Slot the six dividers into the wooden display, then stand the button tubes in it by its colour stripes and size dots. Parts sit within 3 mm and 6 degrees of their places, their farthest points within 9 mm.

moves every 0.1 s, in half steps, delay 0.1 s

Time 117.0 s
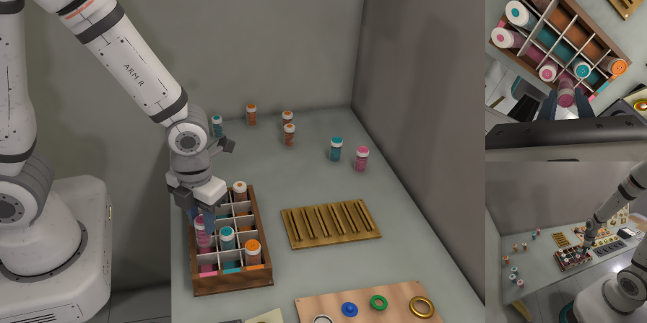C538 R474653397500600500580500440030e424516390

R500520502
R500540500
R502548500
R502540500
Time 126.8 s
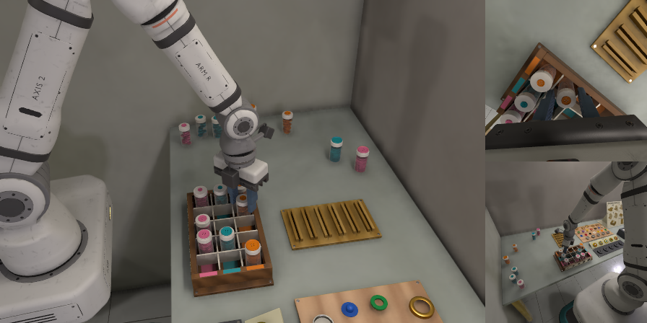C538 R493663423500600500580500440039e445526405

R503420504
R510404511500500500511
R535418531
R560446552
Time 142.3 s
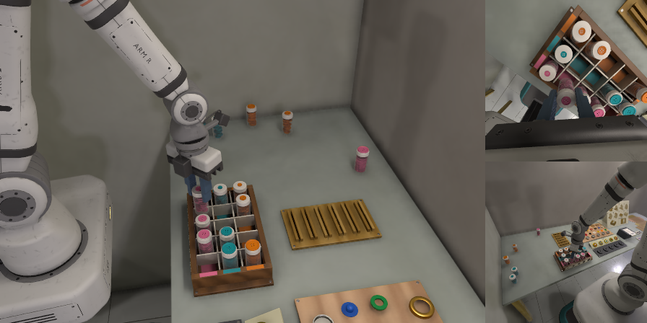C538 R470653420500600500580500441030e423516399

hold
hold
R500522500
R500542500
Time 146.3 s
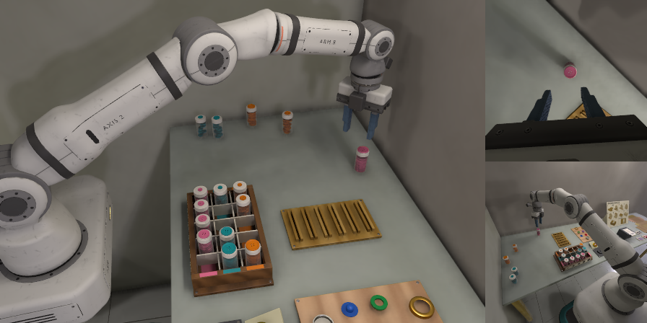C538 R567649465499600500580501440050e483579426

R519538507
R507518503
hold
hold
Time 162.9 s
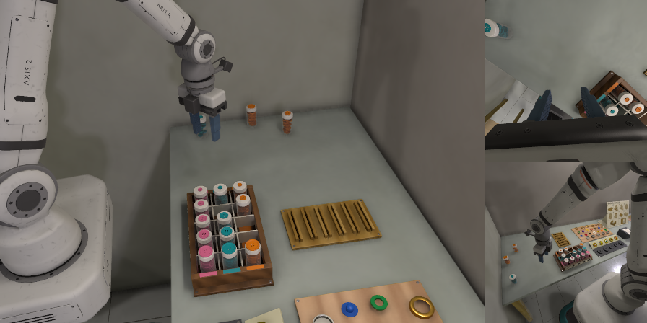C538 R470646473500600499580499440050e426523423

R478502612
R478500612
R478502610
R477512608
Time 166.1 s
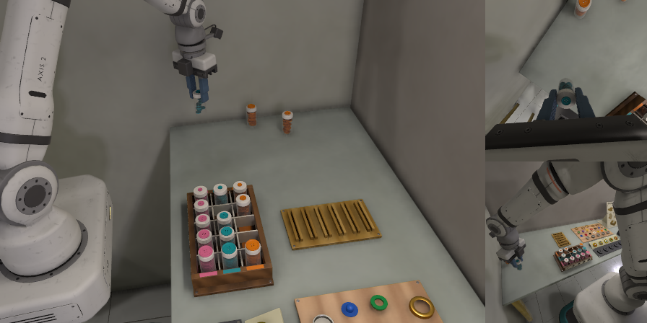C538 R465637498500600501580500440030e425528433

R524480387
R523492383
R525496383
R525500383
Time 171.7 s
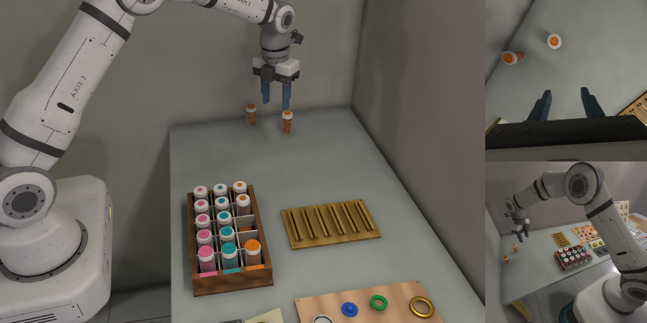C538 R517642496500600500580500440050e453547438

R543548587
R529552558
R517548530
R505528509
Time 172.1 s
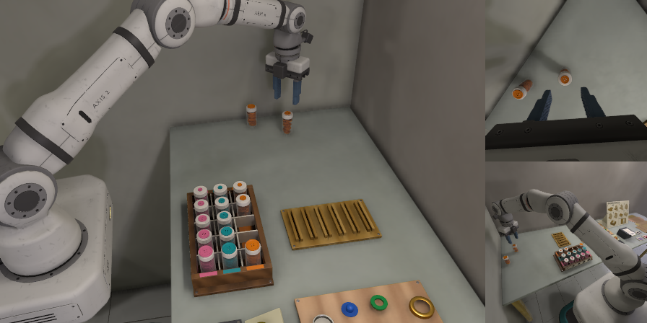C538 R525650512499600500580500440050e461566449

hold
hold
hold
hold
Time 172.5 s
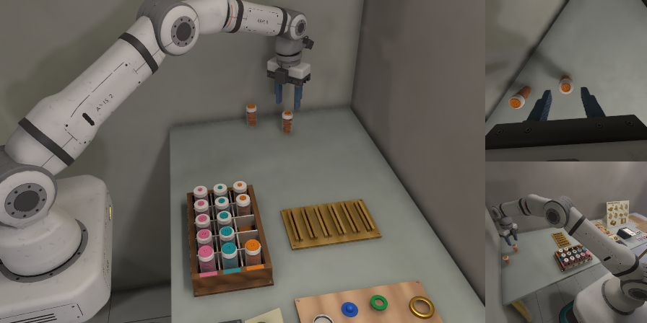C538 R525654514500600500580500440050e462569450

R500522500
R498542500
R498558500
R500552500500500500476
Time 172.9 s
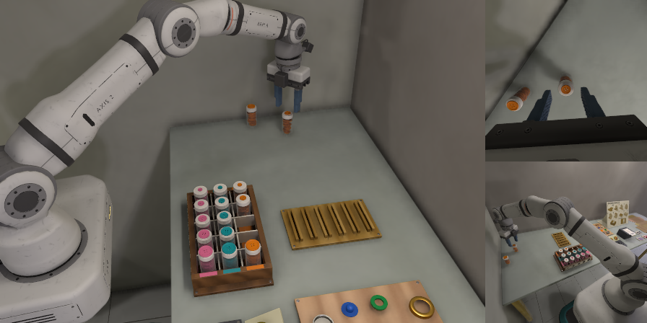C538 R525658514500600500580500440050e462571451

R500536498
R500518500
R500506500
hold
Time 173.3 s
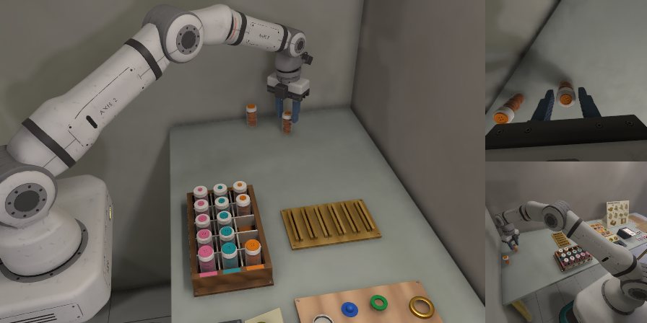C538 R525666514500600500580500440037e463574452

hold
hold
R500500500500500500495
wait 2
R500478498
R497452496
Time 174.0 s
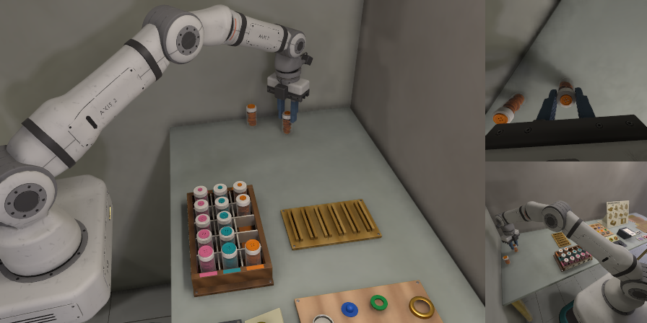C538 R525666514500600500580500440030e463574452

R496418486
R490398475
R488392457
R481400438
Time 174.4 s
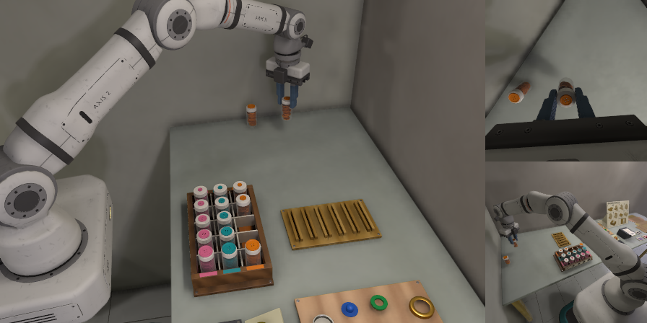C538 R524649510500600500580500440030e461566449

R476420417
R470440403
R466462394
R465480388
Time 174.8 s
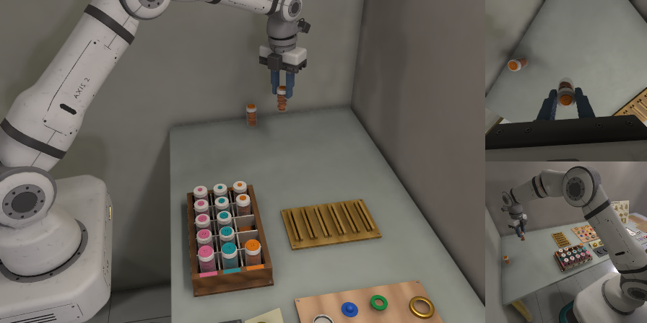C538 R519635494500600501580500440030e454547437

R465492386
R463496386
R463498386
R465500384
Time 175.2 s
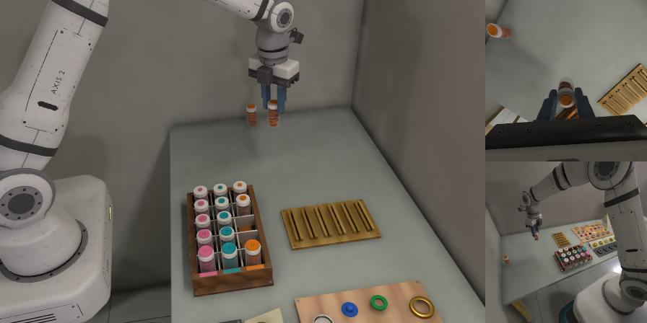C538 R512633471500600501580500440030e446533423

R465500384
R465500386
R465500386
R465500386
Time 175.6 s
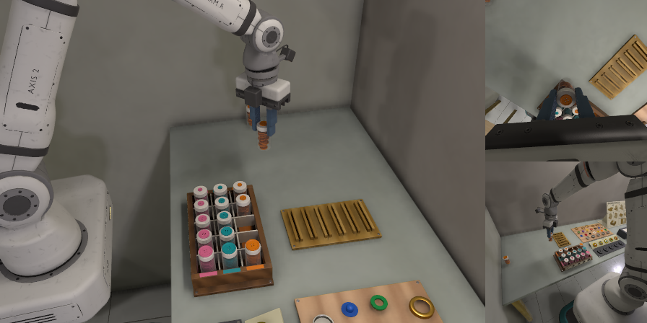C538 R505633448500600501580501440030e438524411

R465500384
R465500386
R466508390
R469524399
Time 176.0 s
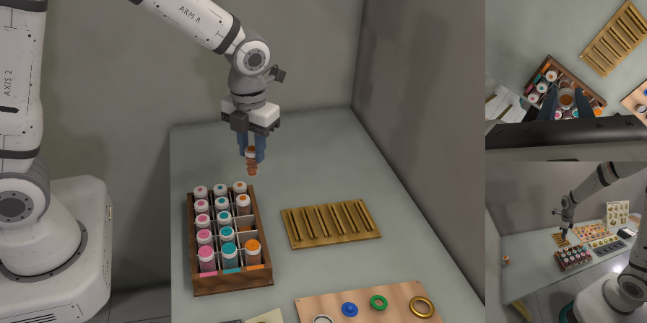C538 R498634422500600501580501440030e428518397

R479560428
R490590461
R498592488
R499570496
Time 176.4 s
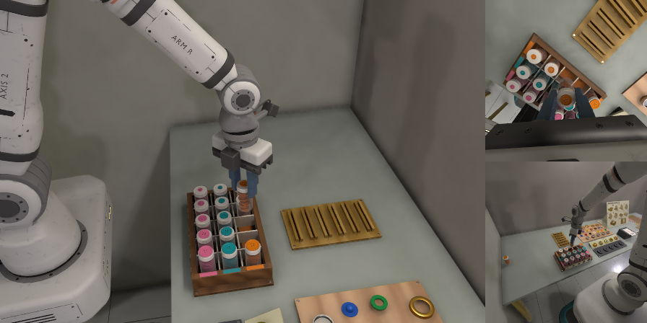C538 R495646412500600501580501440030e431519396

R498536498
hold
hold
hold
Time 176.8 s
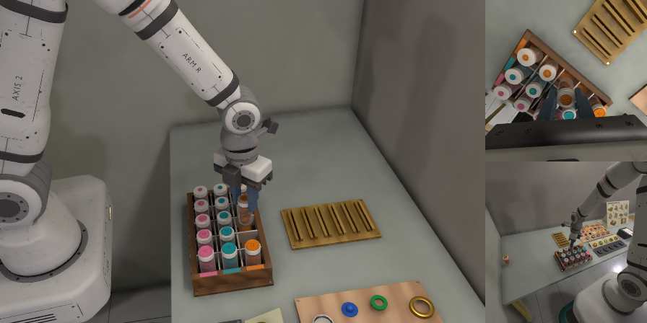C538 R495653412500600500580500440030e438521397

hold
R500520500
R500540500
R500548500
R500540500
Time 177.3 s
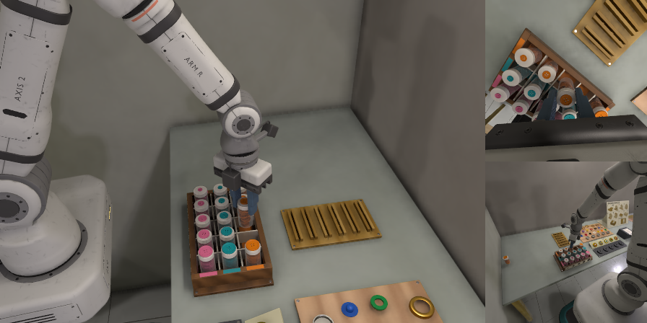C538 R495657412500600500580500440030e441523398

R498528500
R498518500
R500508500
R500504500500500500510
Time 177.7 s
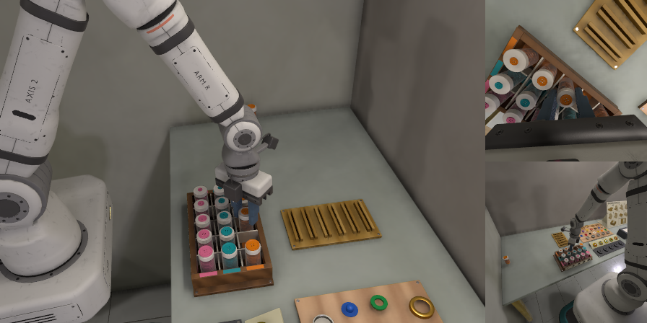C538 R495663412500600500580500440030e446526399

R500500500500500500509
R500502500
hold
hold
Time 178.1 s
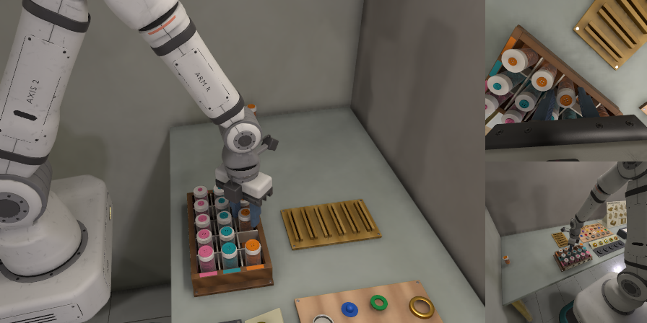C538 R494664412500600500580500440039e446526399

hold
R500476500
R500452502
R499420510500498498500
R500408526500496498511
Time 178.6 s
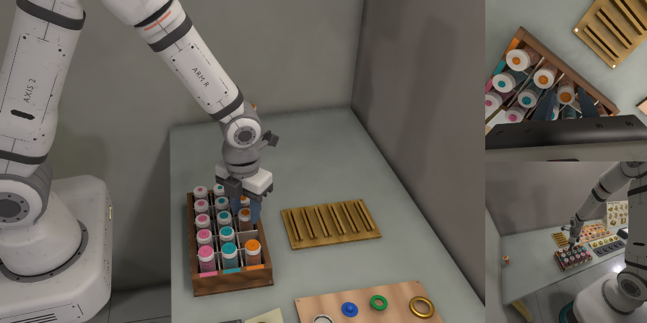C538 R495659412500600500580500440039e443524398

R503430562504492497500
R504468596506488497500
R505494618506486497500
R508500622506486497500
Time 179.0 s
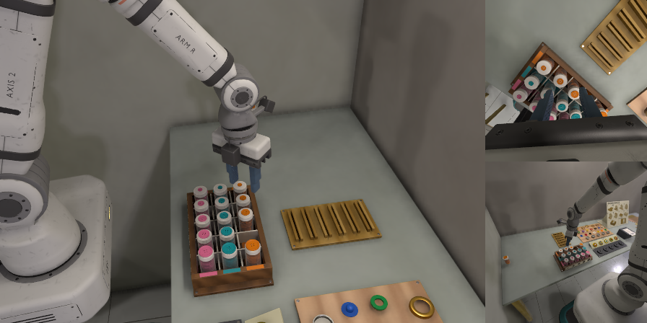C538 R495646423502600502583500444048e433520400

R506500620506486497500
R508500620508486497500
R506500622508486497500
R506500620508486497500
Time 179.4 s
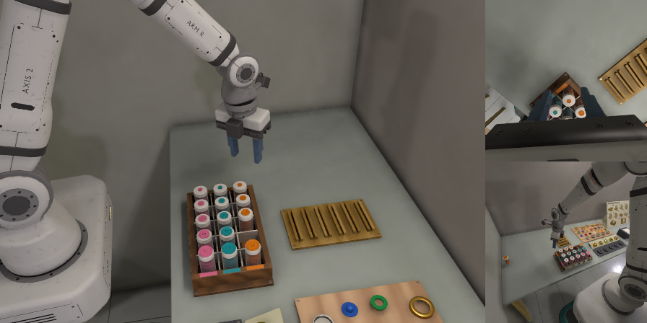C538 R496646447504600506588500452050e436523410

R506500620508486497500
R508500622508486497500
R506500620508486497500
R506500620508486497500
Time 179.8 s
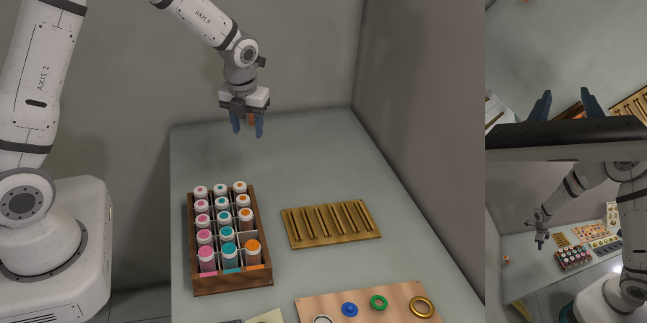C538 R497646474505599511593500462050e439529423

R506500620508486497500
R506500620508484499500
R506502620508484499500
R505506618508486499500
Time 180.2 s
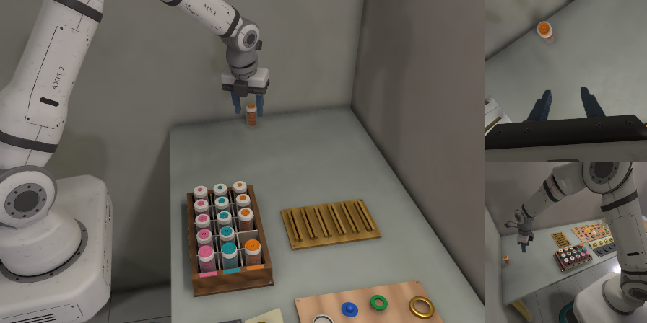C538 R498646495505599515596500471050e441535432

R505516618508490497500
R506524610506492499500
R504534582
R503536550502498500500
